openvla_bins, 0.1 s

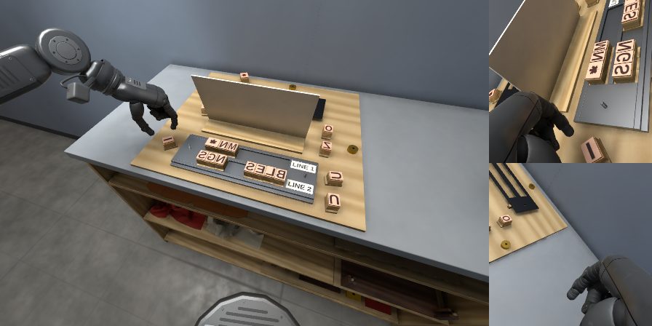R 440 -48 242, 2 63 78, -5 -78 63, 25, tips 15 19 124, 15 75 125, 7 43 74, -10 40 66, -22 39 59. L -216 -91 518, 1 63 77, -93 30 -23, 25, tips 15 -19 124, 15 -75 125, 6 -43 74, -10 -40 66, -21 -39 59. Base. Head 7 42. Camera 1271, -2 -63 -77

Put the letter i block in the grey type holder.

128 128 128 128 128 128 67 128 128 128 128 128 128 128 128 128 128 128 128 128 128 128 129 132 132 128 128 128 67 128 128 128 128 128 128 128 128 128 128 128 128 128 128 128 128 128 128 128 128
